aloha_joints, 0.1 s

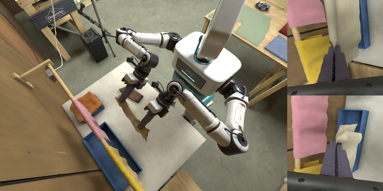R joints 109 30 -74 109 69 -101 -14, 534 -106 457, 71 -3 -71, -71 3 -71, 2. L joints 111 25 -77 105 70 -96 -15, 540 64 456, 71 -2 -71, -71 2 -71, 2. Torso joints 400. Base. Camera 611 214 1152, -24 -35 -91, -78 62 -4
[1.938, 0.437, -1.342, 1.835, 1.223, -1.683, -0.261, 0.02, 1.904, 0.526, -1.291, 1.907, 1.207, -1.759, -0.247, 0.02, 0.400, 0.000, 0.000, 0.000]

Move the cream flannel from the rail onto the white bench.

[1.931, 0.429, -1.349, 1.831, 1.213, -1.677, -0.257, 0.00, 1.895, 0.537, -1.295, 1.913, 1.199, -1.751, -0.249, 0.00, 0.400, 0.000, 0.000, 0.000]
